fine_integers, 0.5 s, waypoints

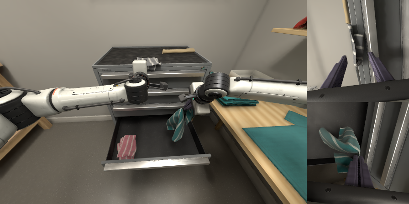R 546 -203 799, 53 0 -85, 85 1 53, 2. L 660 15 972, 99 -6 -13, -14 0 -99, 58. Base. Head -3 40. Camera 155 -4 1175, 77 -4 -64, -5 -100 0
54578,-20314,79910,18892,19131,5483,238,66049,1547,97235,-12837,13503,-11878,5825,0,0,0,-524,6971

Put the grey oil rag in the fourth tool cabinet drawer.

54583,-20302,79914,18893,19137,5486,313,68972,513,97440,-13028,13250,-11642,5825,-1,0,0,-522,6980
